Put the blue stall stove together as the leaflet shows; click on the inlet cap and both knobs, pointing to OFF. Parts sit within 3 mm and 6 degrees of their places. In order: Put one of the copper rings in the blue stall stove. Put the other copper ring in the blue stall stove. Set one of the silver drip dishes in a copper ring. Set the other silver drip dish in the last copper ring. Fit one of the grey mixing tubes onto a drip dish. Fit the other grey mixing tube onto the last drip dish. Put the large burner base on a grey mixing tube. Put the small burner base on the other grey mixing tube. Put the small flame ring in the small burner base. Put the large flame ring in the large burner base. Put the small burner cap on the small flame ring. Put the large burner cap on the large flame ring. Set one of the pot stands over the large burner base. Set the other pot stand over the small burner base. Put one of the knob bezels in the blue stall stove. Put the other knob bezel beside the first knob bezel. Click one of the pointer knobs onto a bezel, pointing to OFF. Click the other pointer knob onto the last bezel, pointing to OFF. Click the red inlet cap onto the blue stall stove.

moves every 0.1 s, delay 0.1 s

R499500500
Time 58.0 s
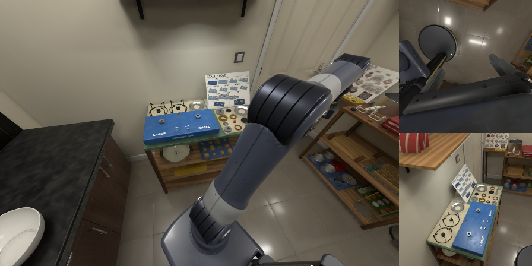C544 R601593351500600499577501564110e533532301

B503499496
B512496486
B524491472
B536486460
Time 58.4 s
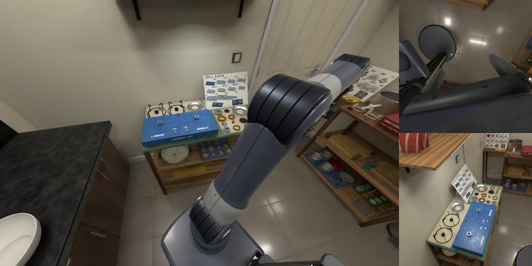C544 R601593352500600500577501564110e533532302

B545483449
B552480440
B555477436
B558476432
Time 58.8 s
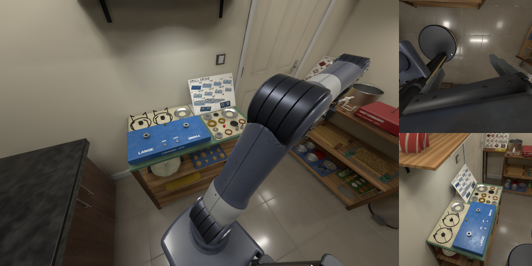C544 R601593352500600500577501564110e533532301

B557477433
B554478437
B548480444
B541483452
